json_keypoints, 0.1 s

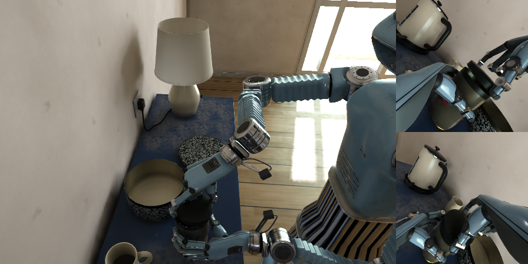R 569 166 162, 3 2 -100, 87 49 4, 61, tips 16 30 128, 16 147 127, 7 68 66, -10 64 58, -22 62 52. L 569 170 84, 61 -78 -10, -79 -62 0, 97, tips 16 -32 129, 25 -146 128, 7 -146 127, -11 -146 122, -28 -143 107. Camera 543 591 776, 4 -77 -64, -100 -7 2
{"right": {"points": [565.6, 163.7, 281.9, 534.0, 146.3, 160.6, 604.4, 185.7, 163.4], "thumb": [15.7, 30.2, 128.3], "index": [15.9, 146.6, 126.9], "middle": [6.9, 68.4, 66.5], "ring": [-10.0, 63.9, 58.5], "little": [-21.5, 62.2, 51.6]}, "left": {"points": [495.8, 264.0, 96.6, 523.1, 133.9, 83.9, 615.4, 205.9, 84.5], "thumb": [16.2, -32.3, 128.9], "index": [25.1, -145.7, 127.5], "middle": [6.5, -146.0, 127.4], "ring": [-11.3, -145.7, 122.2], "little": [-27.8, -142.6, 106.6]}}

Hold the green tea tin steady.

{"right": {"points": [558.2, 159.1, 275.7, 538.8, 149.0, 153.2, 596.1, 181.0, 159.2], "thumb": [15.7, 35.8, 129.3], "index": [16.1, 137.5, 128.9], "middle": [6.9, 68.4, 67.0], "ring": [-10.3, 63.8, 58.5], "little": [-21.3, 61.8, 51.3]}, "left": {"points": [495.9, 263.9, 96.4, 529.0, 138.3, 83.8, 609.6, 201.3, 84.2], "thumb": [16.2, -36.9, 129.7], "index": [24.9, -140.8, 128.7], "middle": [6.4, -143.2, 127.2], "ring": [-11.4, -143.7, 122.9], "little": [-27.8, -142.7, 106.5]}}
